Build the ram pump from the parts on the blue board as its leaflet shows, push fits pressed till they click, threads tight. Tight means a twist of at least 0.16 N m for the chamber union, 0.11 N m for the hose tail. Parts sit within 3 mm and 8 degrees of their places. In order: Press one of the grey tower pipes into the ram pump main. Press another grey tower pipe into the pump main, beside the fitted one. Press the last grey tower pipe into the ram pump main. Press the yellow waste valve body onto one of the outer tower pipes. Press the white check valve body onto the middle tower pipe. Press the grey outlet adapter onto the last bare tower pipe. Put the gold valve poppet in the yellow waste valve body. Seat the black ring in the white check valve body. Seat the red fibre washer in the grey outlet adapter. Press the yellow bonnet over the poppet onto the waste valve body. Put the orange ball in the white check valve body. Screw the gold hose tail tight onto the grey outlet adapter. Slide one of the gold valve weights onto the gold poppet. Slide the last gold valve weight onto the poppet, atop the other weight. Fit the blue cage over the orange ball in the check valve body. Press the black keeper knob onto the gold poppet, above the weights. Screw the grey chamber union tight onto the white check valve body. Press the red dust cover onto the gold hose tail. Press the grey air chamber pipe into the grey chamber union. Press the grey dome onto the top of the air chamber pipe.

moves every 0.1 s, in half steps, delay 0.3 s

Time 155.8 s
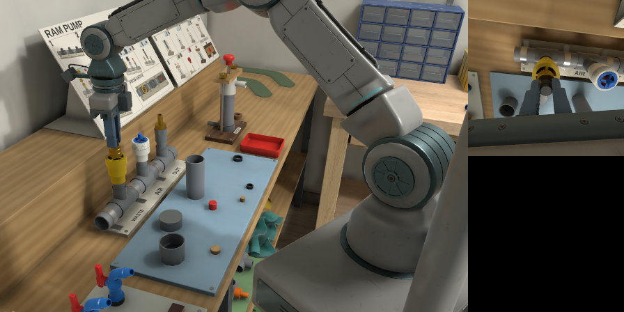C528 R434613468500600499510501600017e513521446

hold
hold
hold
R502506500e503502507
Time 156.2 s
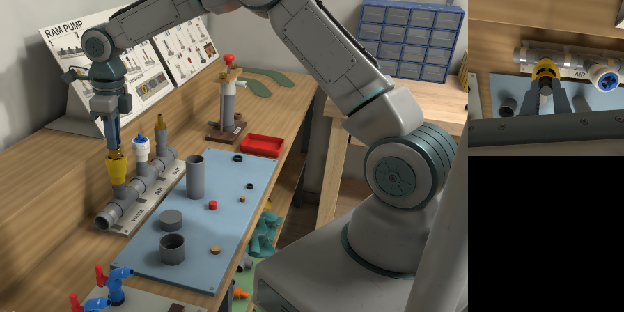C528 R434614468499600500510500600017e513521446

R502488500e507496503
R502484500e506494501
R500484498
hold
R500498500
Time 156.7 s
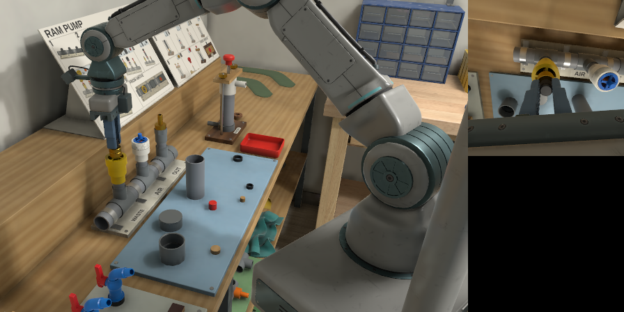C528 R434612468500600499510501600017e514521447

hold
hold
R500508500
R500514500500500500515
R500514500
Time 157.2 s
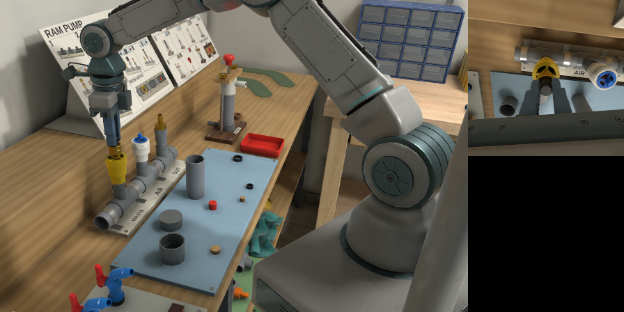C528 R434612468500600499510501600017e514520446

hold
hold
R502496500
R502478498
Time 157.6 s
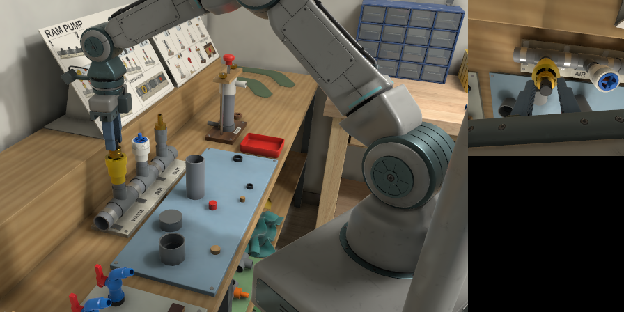C528 R434614468500600499510501600032e514521447

R505460495
R521456475
R542470453500500500517
R557506437
R562538432500498498518
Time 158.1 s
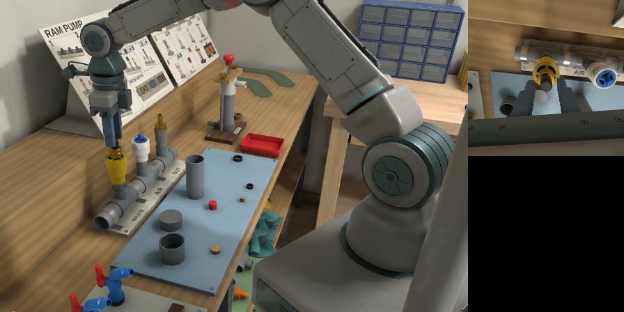C528 R435609467500600500510500600032e516517445

R561562434
R559566436500500500507
R559568436
R557568435
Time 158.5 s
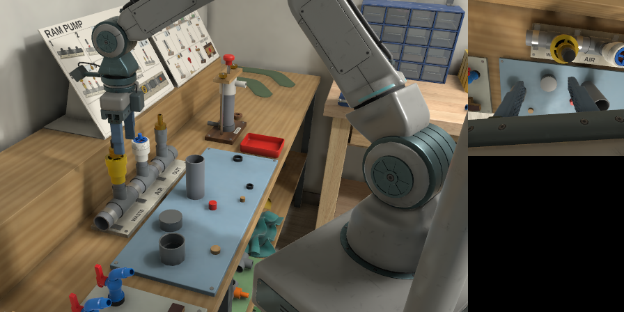C528 R446611455500600500509500600064e522509439

R557568435
R557568437498498500500
R554568441
R551566447e478510488
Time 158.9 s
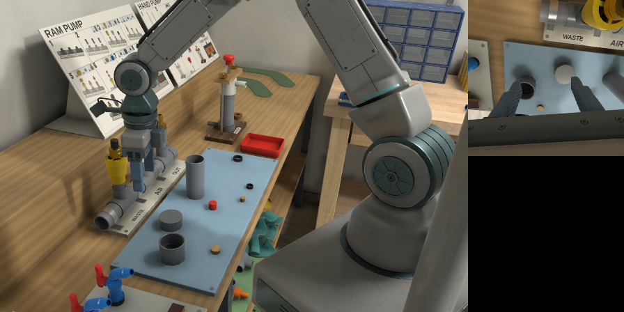C528 R458625442500600500509500600071e523506435

R536556458e476512489
R523542474e477512492
R510524488e485508495
Re494504499
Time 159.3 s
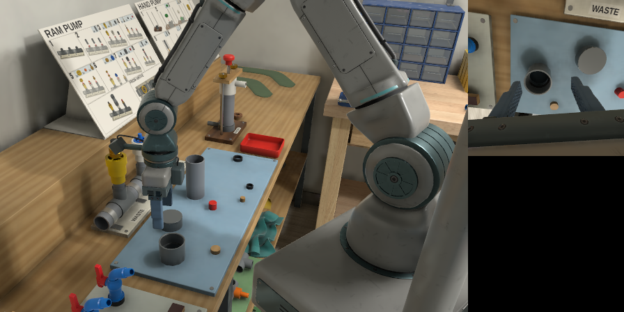C528 R469639430500600499509501600071e519507433

hold
hold
hold
R502516500
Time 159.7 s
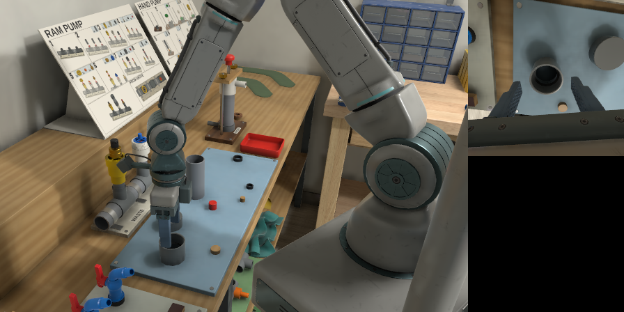C528 R471643428500600499509501600071e517508432

R504532501
R504544499
R502546498
R502538500
R500528500
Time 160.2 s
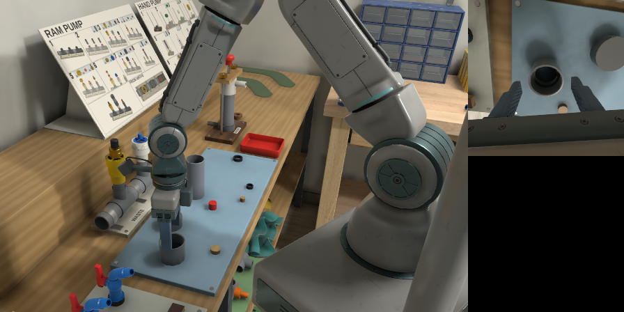C528 R472647428500600499509501600071e513512432

hold
R500504500
hold
R500500500500500500460
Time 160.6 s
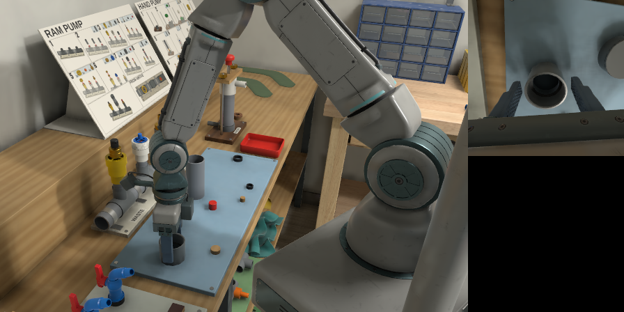C528 R472654428500600499509501600071e509515432

R500500500500500500460
R500500500500500500460
R500500500500500500490
R500500500500500500490
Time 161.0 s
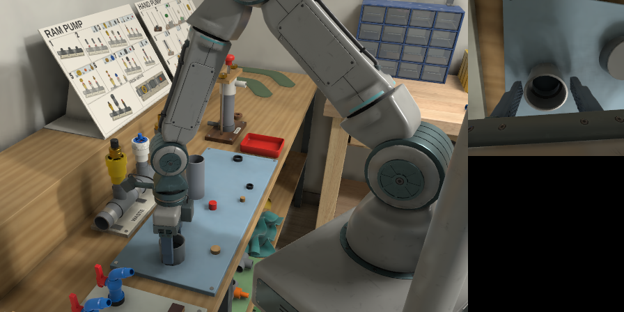C528 R472654428500600499509501600055e509515432

R500500500500500500490
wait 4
R500474502500490500500
R497446506500478500500
R492416519502456500500
R487404536500438500500
R477404557500426500500
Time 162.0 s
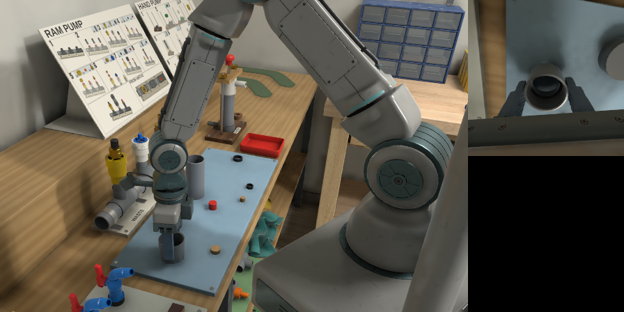C528 R471649428500600499502501600055e513512433

R472414574500424500500
R465428587500422500500
R461440596500422498500e538524566
R459448600500422498500
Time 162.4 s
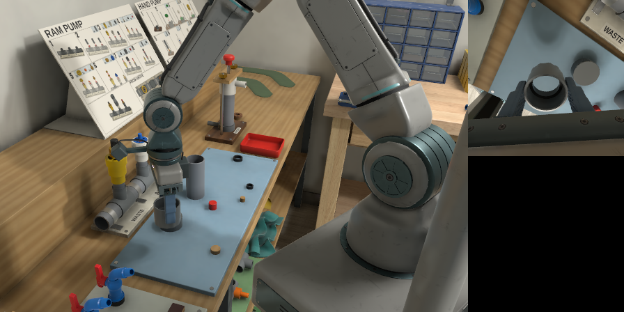C528 R467631438500600500456500590055e527507441

R458452602500424500500
R458452602500422500500
R458452602500422500500
R458452602500422500500
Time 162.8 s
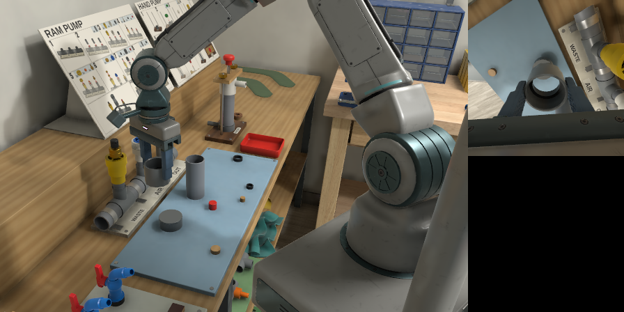C528 R459619458501600500415501553055e533513454

R459454600500424502500
R458458602500424502500
R459468598500428500500
R467492575502444500500
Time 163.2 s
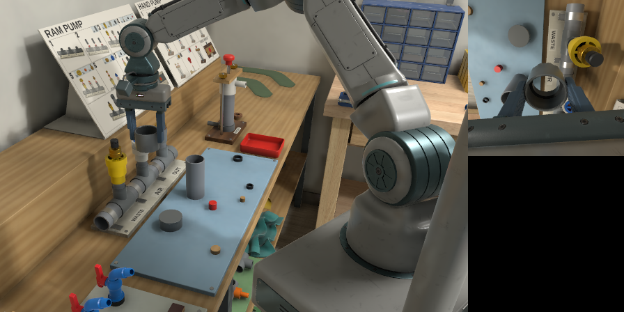C528 R450609479500600499400500502055e533523463

R479512547502462500500
R492514521502480500500
R497508507
R498500500
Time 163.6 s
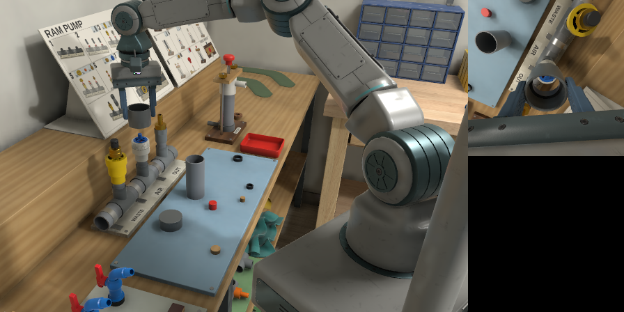C528 R443607494500600499407500463055e527534468

hold
hold
hold
R502516500500496500500
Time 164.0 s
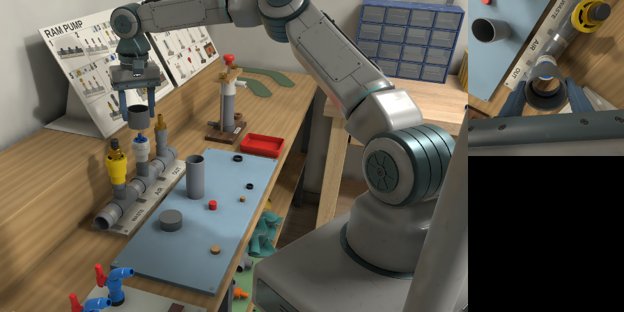C528 R443608495500600500409500460055e526535468

R504534501500490500500
R504542503500490500500e503522515
R500536502500492502500
R500530500500494500500
R500528500500496500500
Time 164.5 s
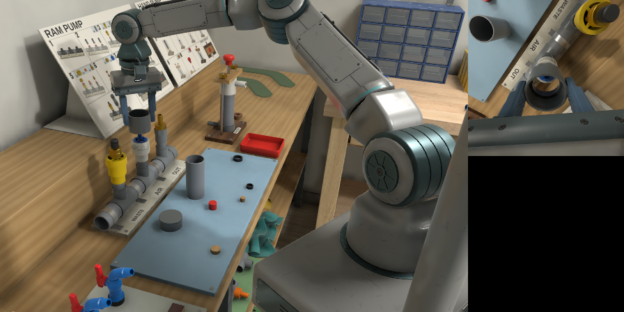C528 R443612495501600500410500456055e526536469

R500528500
R502526500500506500500
R502516500500532500500
R502508500500562500500
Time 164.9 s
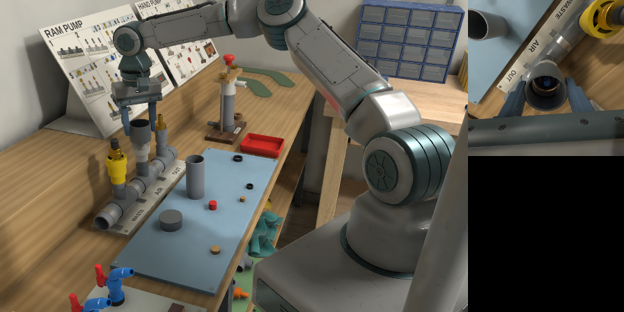C528 R443619495500600500412500453055e526540471

R502508500500592500500
R502508500500610500500
R502508500500618500500e492486486
R502508500500620500500e492486486
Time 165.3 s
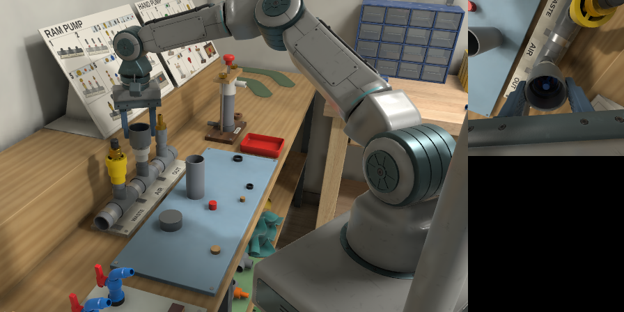C528 R443620495500600500401500488055e524539469

R502508500500620500500e491484484
R502508500500620500500e487484481
R502508500500620500500e487484481
R502508500500622500500e487486481
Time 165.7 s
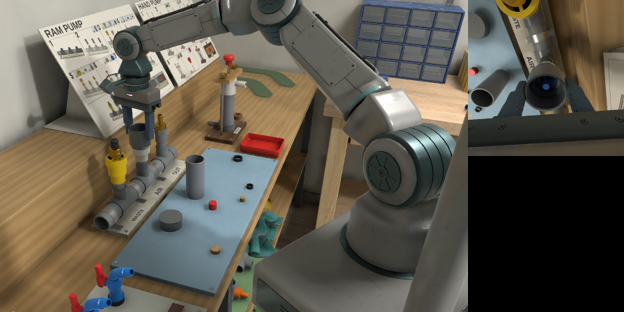C528 R443620495500600499424501565055e522536466

R502508500500622500500
R502508500500620498500
R502508500500620498500
R502508500500620498500
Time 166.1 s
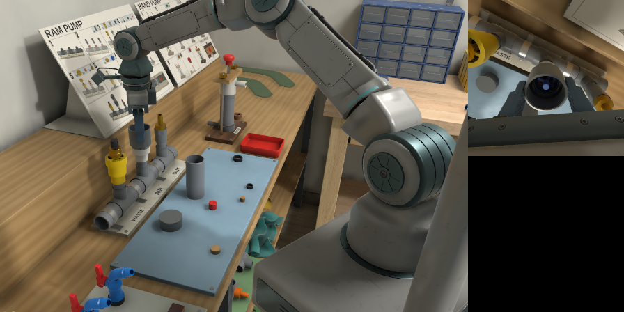C528 R443620495500600499497501600055e520533462

R502508500500620498500
R502508500500620498500
R502508500500622498500e483494481
R502508500500622498500
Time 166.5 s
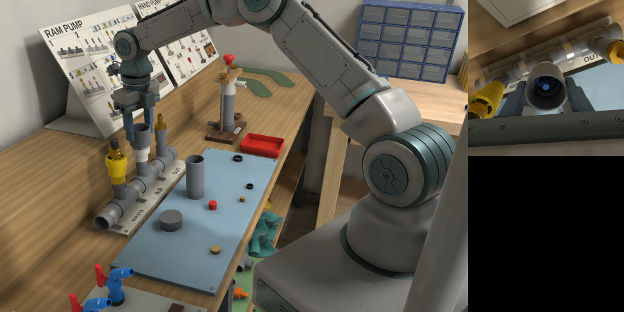C528 R443621495500600499572501570055e516530457

R504508501500620498500
R504508501500620498500
R502508500500620498500
R502508500500618498500
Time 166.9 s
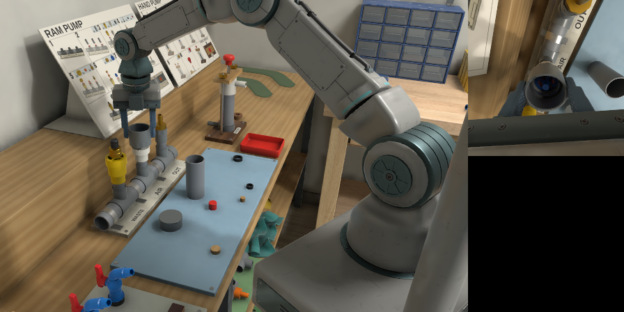C528 R443621495499600500600501493055e513528453

R502506500498606498500
R502506500498586500500
R502506500500552500500
hold
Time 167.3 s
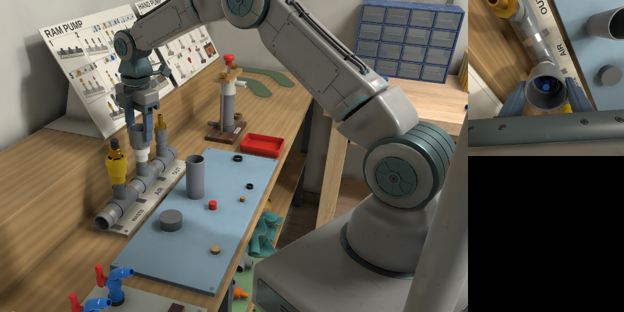C528 R443621495500600500565500424055e509527448

hold
R502506500498502500500
hold
hold
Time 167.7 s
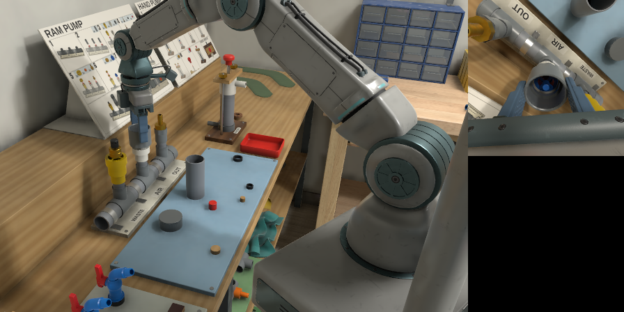C528 R443621495500600500547500411055e508527446

R502506500498500500513
hold
hold
R500502500500500500500
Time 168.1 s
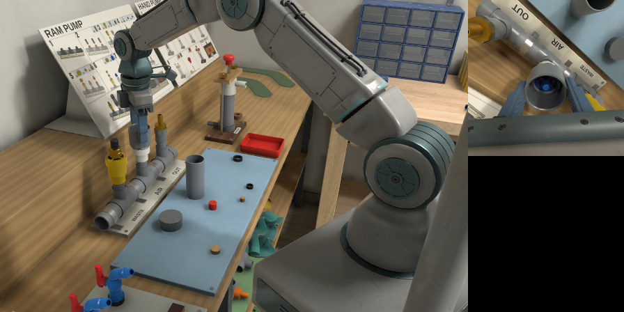C528 R443621495500600500546500411066e508527446

R500498498500486500500
R500498498500462500500
R500498500500430500500
R502500500500404500500e520504524
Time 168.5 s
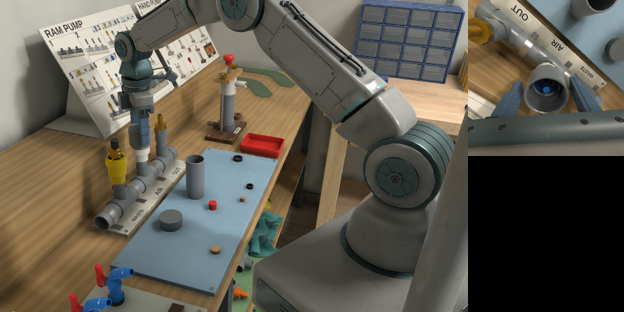C528 R443622495500600500549500413068e508528447

R500500500500388500500
R502500502500382500500
R500498500500380500500
R500500500500382500500
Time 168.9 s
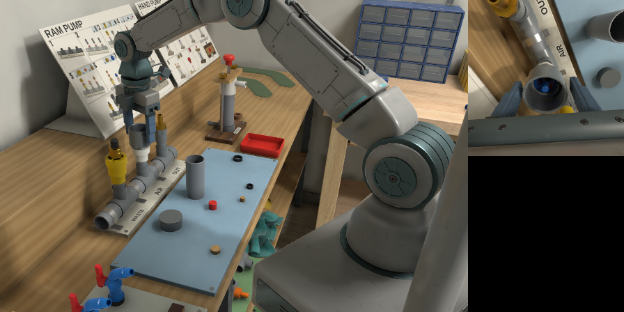C528 R443622495500600500590500456068e511528451

R500500500500382500500
R500500500500382500500
R500500500500382500500e519512528
R500500500500382500500
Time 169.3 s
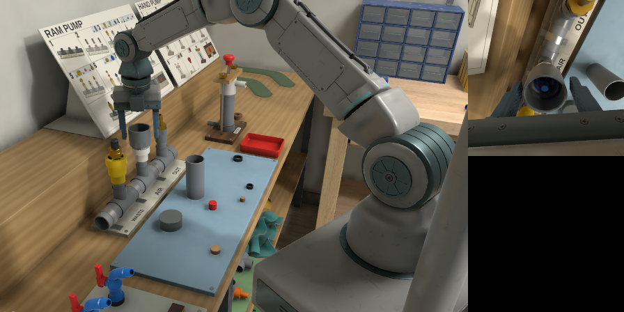C528 R443621495500600500593500537068e514529455

R502498502500380500500
R500498500500380500500
R500500500500382500500
R500500500500382498500
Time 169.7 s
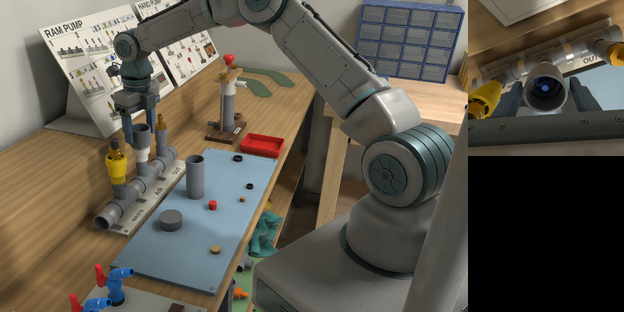C528 R443621495500600500535500594068e518531460

R502500500500382498500
R500500500500382500500e516520525
R500500500498382500500
R500500500498380500500
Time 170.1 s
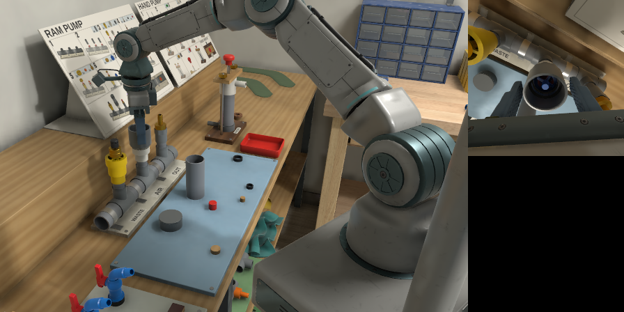C528 R443621495500600500454500589068e521534464

R500500498500380500500
R500498500500382500500
R502498500500392500500
R500500500500412500500e511516516
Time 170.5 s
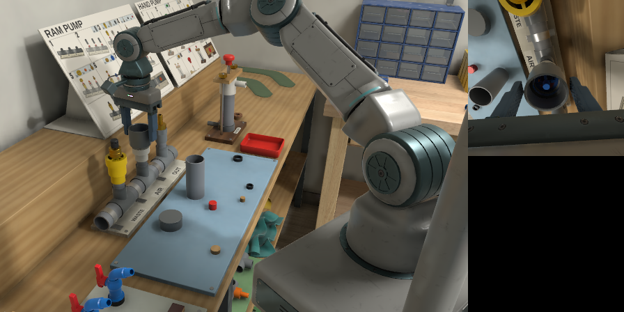C528 R443621495500600499403501525068e524538468

R500502500500440500500
R500500500500472500500
hold
hold
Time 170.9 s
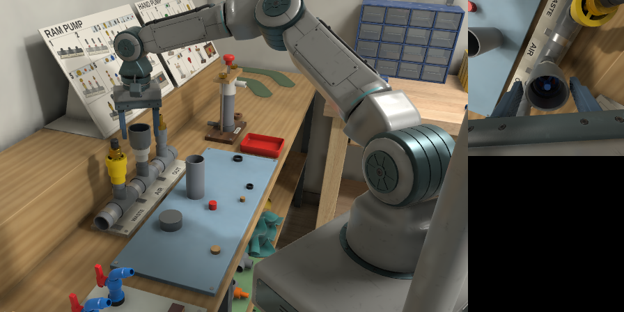C528 R443621495501600500407500464068e526541471

R500500500500500500460
R500500500500500500460
R504500501500500500460
R504500501500500500490
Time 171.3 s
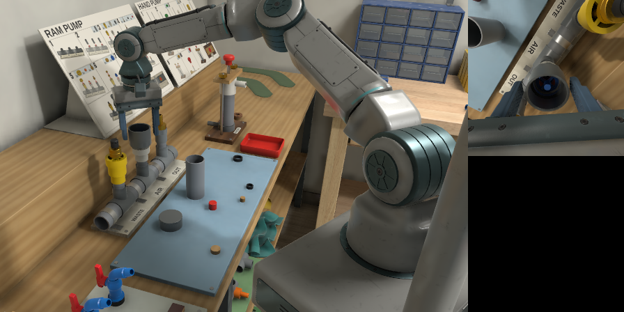C528 R443621495500600500408500460055e526541471

R502500500500500500490
R502500500500502500490
hold
hold
hold
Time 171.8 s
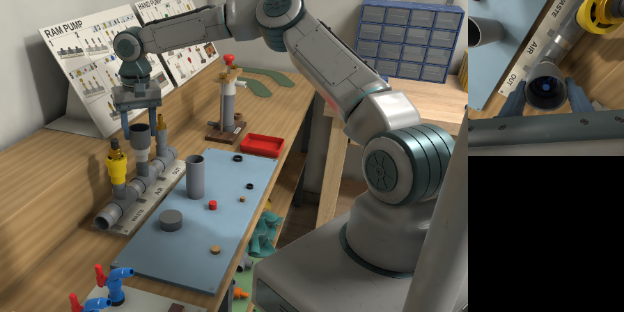C528 R443621495500600500408500460055e526541471

hold
R504500501500530500500
R504502501500564500500
R504502501500594500500
R502502500500610500500
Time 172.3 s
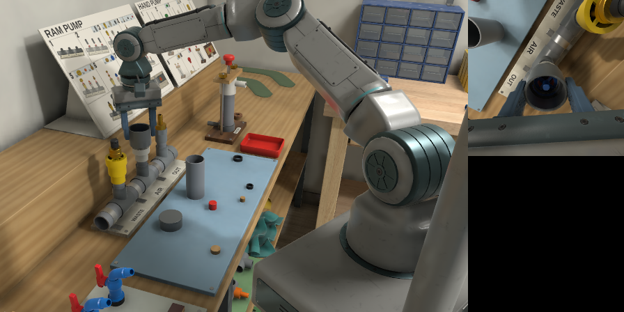C528 R443621495500600500406500467055e526540471

R502502500500618500500
R502502500500620500500e491486484
R502502500500622500500
R502502500500620500500
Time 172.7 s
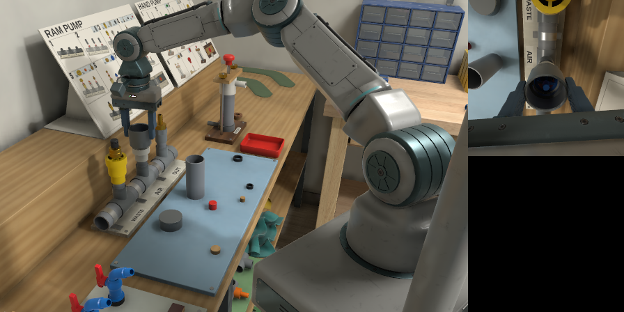C528 R443621495500600499407500537055e523537467

R502502500500620500500
R502502500500620500500
R502502500500620500500
R502502500500620500500e487486481
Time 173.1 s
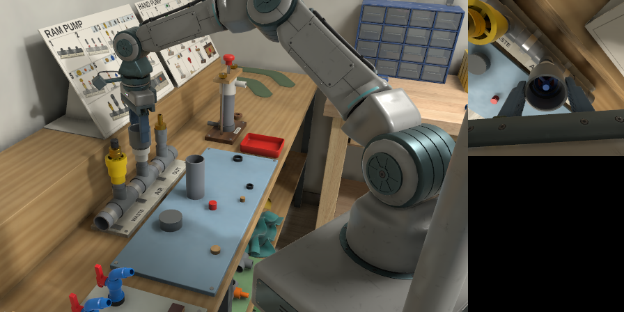C528 R443621495500600499465501594055e521534464

R502502500500620498500
R502502500500620498500
R502502500500620498500
R502502500500618498500
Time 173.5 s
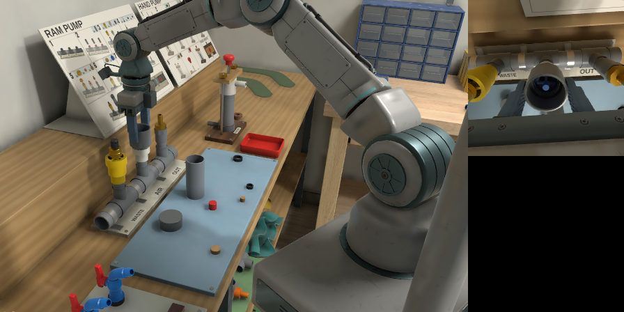C528 R443621495500600499546501589055e518531459

R502502500500618498500
R504502501500618498500e486494479
R504502501500620498500
R502502500500620498500
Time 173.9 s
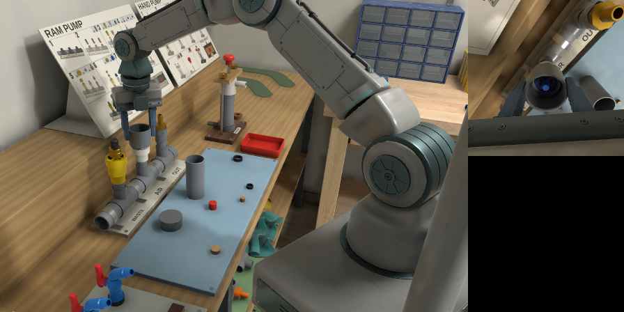C528 R443621495500600499597500525055e514529454

R502502500500620498500
R502502500500616498500
R502502500500604498500
R502502500500584498500
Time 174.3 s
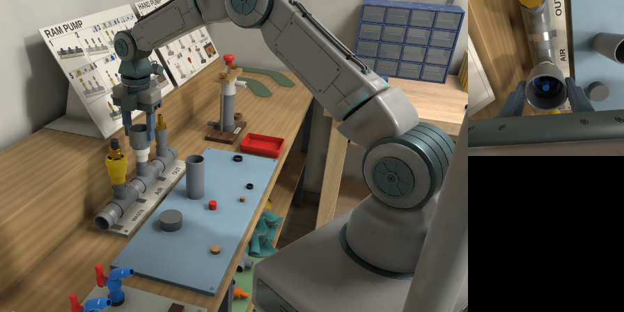C528 R443621495500600500584500445055e510528450

R502500500500550498500
hold
hold
hold
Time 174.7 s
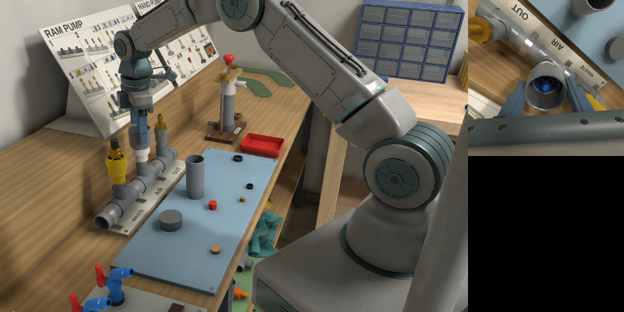C528 R443621495500600500539500408055e507527446

R504500501498500500513
hold
hold
R498500498
R498500498500482498500
